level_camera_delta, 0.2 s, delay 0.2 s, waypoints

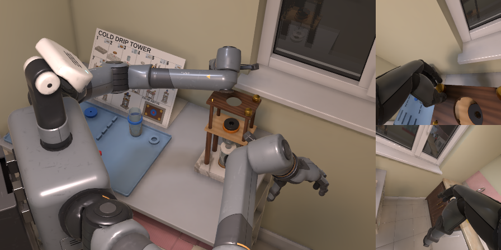R 284 978 733, 0 100 0, 92 0 40, 96, tips 17 -13 122, 29 106 123, 6 107 125, -18 107 121. L 152 1154 1304, 0 100 1, 17 1 -99, 27, tips 17 -25 124, 25 -68 125, 6 -68 124, -13 -40 66. Base. Camera 2315, 2 72 69, 100 -3 0

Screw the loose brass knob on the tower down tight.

R501500500 L500500500499504500489t499496499i500505500m500508500r500500500 B500500500
